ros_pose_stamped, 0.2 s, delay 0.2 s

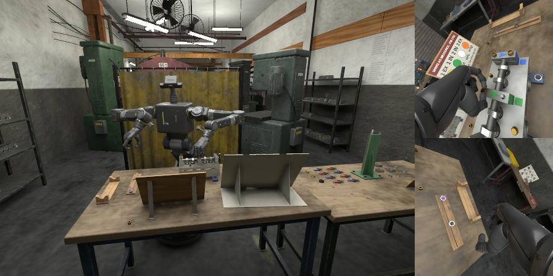R 531 -46 203, -5 -10 -99, 90 -43 0, 18, tips 17 24 107, 17 70 108, 6 43 74, -10 40 66, -22 39 60. L 412 358 141, 0 -1 -100, -91 42 0, 1, tips 12 -35 107, 23 -56 108, 6 -45 69, -10 -42 62, -21 -40 56. Base. Camera 1533 757 590, -92 -28 -26, -29 96 -1
right_pose: {position: {x: 0.5314, y: -0.0458, z: 0.2027}, orientation: {x: 0.844, y: 0.533, z: -0.046, w: 0.027}}
right_gripper: {position: 0.0177}
right_thumb: {thumb_x: 0.0167, thumb_y: 0.0240, thumb_z: 0.1068}
right_index: {index_x: 0.0170, index_y: 0.0700, index_z: 0.1077}
right_middle: {middle_x: 0.0065, middle_y: 0.0434, middle_z: 0.0740}
right_ring: {ring_x: -0.0097, ring_y: 0.0404, ring_z: 0.0660}
right_little: {little_x: -0.0217, little_y: 0.0392, little_z: 0.0599}
left_pose: {position: {x: 0.4119, y: 0.3583, z: 0.1413}, orientation: {x: 0.539, y: -0.842, z: 0.004, w: 0.002}}
left_gripper: {position: 0.0008}
left_thumb: {thumb_x: 0.0117, thumb_y: -0.0346, thumb_z: 0.1071}
left_index: {index_x: 0.0234, index_y: -0.0558, index_z: 0.1083}
left_middle: {middle_x: 0.0064, middle_y: -0.0450, middle_z: 0.0692}
left_ring: {ring_x: -0.0097, ring_y: -0.0419, ring_z: 0.0617}
left_little: {little_x: -0.0215, little_y: -0.0404, little_z: 0.0560}
base: {forward: 0.0000, left: 0.0000, turn_left: 0.000}

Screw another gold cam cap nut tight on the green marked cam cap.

right_pose: {position: {x: 0.5316, y: -0.0457, z: 0.2026}, orientation: {x: 0.844, y: 0.533, z: -0.047, w: 0.027}}
right_thumb: {thumb_x: 0.0166, thumb_y: 0.0241, thumb_z: 0.1068}
right_index: {index_x: 0.0169, index_y: 0.0700, index_z: 0.1076}
right_middle: {middle_x: 0.0065, middle_y: 0.0438, middle_z: 0.0734}
right_ring: {ring_x: -0.0097, ring_y: 0.0399, ring_z: 0.0653}
right_little: {little_x: -0.0214, little_y: 0.0384, little_z: 0.0592}
left_pose: {position: {x: 0.4126, y: 0.3590, z: 0.1407}, orientation: {x: 0.539, y: -0.842, z: 0.003, w: 0.002}}
left_gripper: {position: 0.0017}
left_thumb: {thumb_x: 0.0084, thumb_y: -0.0351, thumb_z: 0.1066}
left_index: {index_x: 0.0284, index_y: -0.0576, index_z: 0.1074}
left_middle: {middle_x: 0.0064, middle_y: -0.0450, middle_z: 0.0693}
left_ring: {ring_x: -0.0097, ring_y: -0.0419, ring_z: 0.0618}
left_little: {little_x: -0.0208, little_y: -0.0404, little_z: 0.0551}
